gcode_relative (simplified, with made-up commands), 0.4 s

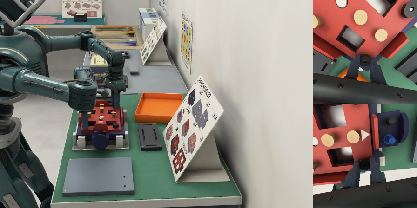R 307 -73 73, 1 0 -100, 10 -99 0, 22. L 428 155 74, -1 0 -100, -43 91 0, 22. Base. Camera 427 -1732 763, 9 94 -34, 100 -9 2

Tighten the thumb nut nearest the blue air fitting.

T1 G91 G1 X-0.1 Y0.3 Z-0.1 A0.2 B0.2 C-44.8 S0.3
T2 G91 G1 X0.0 Y0.0 Z0.0 A-0.3 B-0.2 C-45.1 S0.3
